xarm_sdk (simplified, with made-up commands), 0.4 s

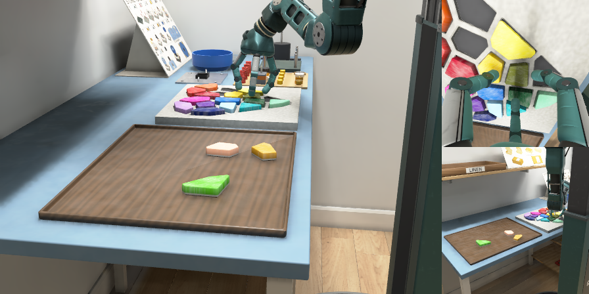R 297 -333 53, 11 6 -99, -86 50 -7, 67, tips 0 -42 153, 35 20 153, -37 21 153. Base. Camera 262 1184 395, 8 -94 -32, -100 -8 0
arm.set_servo_cartesian([297.5, -332.9, 52.9, -176.0, 6.1, -119.5])
arm.set_gripper_position(384)
arm.move_thumb(0.0, -41.9, 153.1)
arm.move_index(35.5, 20.5, 152.7)
arm.move_middle(-36.5, 21.1, 152.6)
base.move(0.0, 0.0, 0.0)

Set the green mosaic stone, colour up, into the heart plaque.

arm.set_servo_cartesian([353.1, -245.3, 75.1, -176.6, 5.3, -106.9])
arm.set_gripper_position(402)
arm.move_thumb(0.0, -43.0, 153.1)
arm.move_index(37.1, 21.1, 152.6)
arm.move_middle(-38.3, 22.1, 152.5)
